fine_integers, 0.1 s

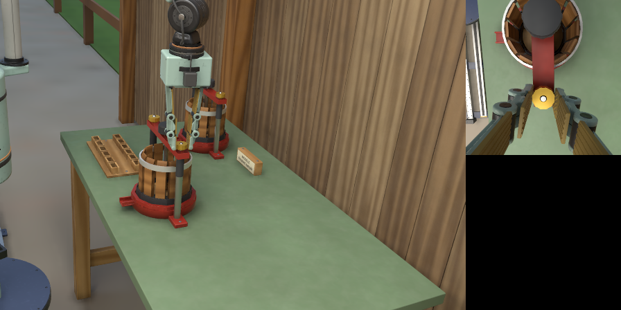R 667 304 259, 0 0 -100, 53 85 0, 33. Base. Camera 1622 -680 832, -56 72 -40, 76 65 9
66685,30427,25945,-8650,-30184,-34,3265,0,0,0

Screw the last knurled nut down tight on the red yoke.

66743,30379,25964,-13867,-28169,-32,0,12,-9,-3
